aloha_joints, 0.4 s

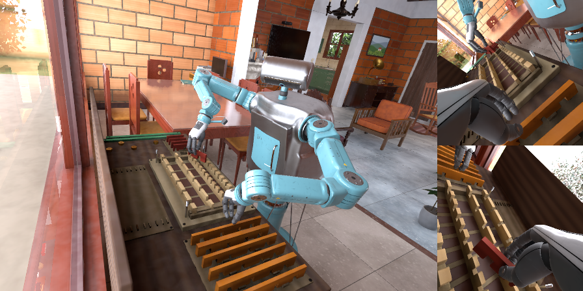R joints 124 39 -113 127 61 -56 71, 483 -89 104, 0 -1 -100, 88 47 0, 5, tips 15 37 124, 24 58 125, 6 57 125. L joints 77 61 -62 85 112 -81 -71, 514 314 56, 0 0 -100, 0 100 0, 16, tips 15 -31 124, 24 -62 125, 7 -63 125. Torso joints 202. Base. Camera 907 827 586, -47 -79 -40, -88 46 13
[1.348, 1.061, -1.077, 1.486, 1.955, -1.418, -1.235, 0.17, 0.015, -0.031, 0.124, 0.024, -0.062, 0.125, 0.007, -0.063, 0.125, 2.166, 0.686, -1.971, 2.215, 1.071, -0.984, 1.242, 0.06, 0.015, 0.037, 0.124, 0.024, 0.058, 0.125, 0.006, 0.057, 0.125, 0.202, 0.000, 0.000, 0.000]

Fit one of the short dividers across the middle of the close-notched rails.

[1.348, 1.061, -1.077, 1.486, 1.956, -1.418, -1.236, 0.17, 0.015, -0.031, 0.124, 0.023, -0.063, 0.125, 0.007, -0.063, 0.125, 2.135, 0.625, -1.959, 2.107, 1.334, -0.717, 0.638, 0.00, 0.016, 0.047, 0.120, 0.023, 0.052, 0.123, 0.006, 0.051, 0.122, 0.203, 0.000, 0.000, 0.000]
